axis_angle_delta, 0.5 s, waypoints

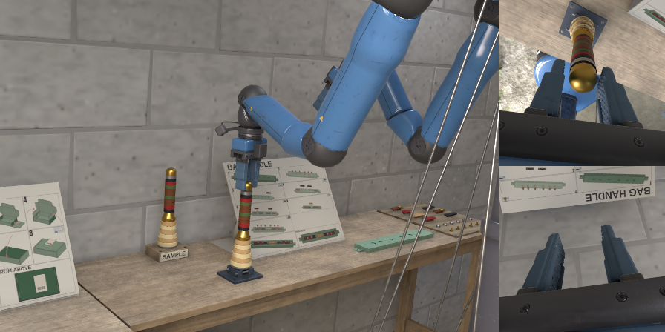R 558 -219 461, 59 0 -81, 0 100 0, 43. L 553 87 259, 0 0 -100, 13 -99 0, 38. Base. Camera -514 1198 622, 68 -71 -20, -71 -70 8

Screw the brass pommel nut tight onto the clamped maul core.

right position: 0.0 0.0 0.0
left rotation: 0.00 0.00 1.00 61.3
base: 0.0 0.0 0.0
